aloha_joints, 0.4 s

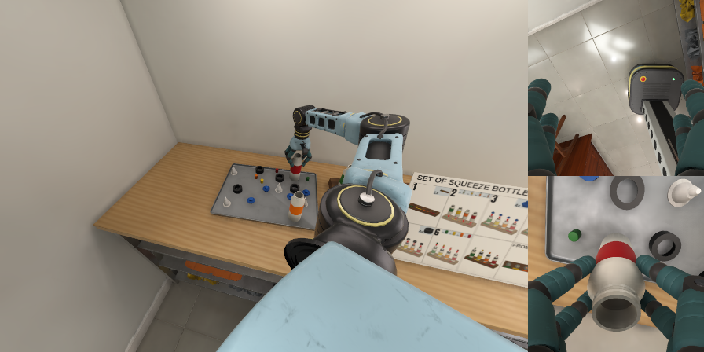R joints 84 93 -100 69 96 -76 -65, 339 -662 109, 0 0 -100, 77 64 0, 34, tips 18 -25 131, 19 25 131, -19 25 131, -19 -25 131. L joints 106 70 -95 103 -82 98 -57, 454 342 265, 0 0 -100, 0 -100 0, 112, tips 19 66 131, 19 -66 131, -19 -66 131, -19 66 131. Torso joints 780. Base. Head -54 44. Camera 100 -68 624, 42 -58 -70, -81 -58 0
[1.848, 1.224, -1.663, 1.800, -1.439, 1.712, -0.989, 1.00, 0.019, 0.066, 0.131, 0.019, -0.066, 0.131, -0.019, -0.066, 0.131, -0.019, 0.066, 0.131, 1.475, 1.628, -1.744, 1.205, 1.675, -1.321, -1.134, 0.31, 0.018, -0.025, 0.131, 0.019, 0.025, 0.131, -0.019, 0.025, 0.131, -0.019, -0.025, 0.131, 0.780, 0.000, 0.000, 0.000, -0.950, 0.772]

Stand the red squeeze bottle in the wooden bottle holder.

[1.848, 1.225, -1.663, 1.802, -1.439, 1.713, -0.989, 1.00, 0.019, 0.066, 0.131, 0.019, -0.066, 0.131, -0.019, -0.066, 0.131, -0.019, 0.066, 0.131, 1.507, 1.677, -1.682, 1.228, 1.637, -1.408, -1.151, 0.15, 0.018, -0.018, 0.129, 0.019, 0.014, 0.128, -0.019, 0.014, 0.128, -0.019, -0.013, 0.128, 0.780, 0.000, 0.000, 0.000, -0.948, 0.772]
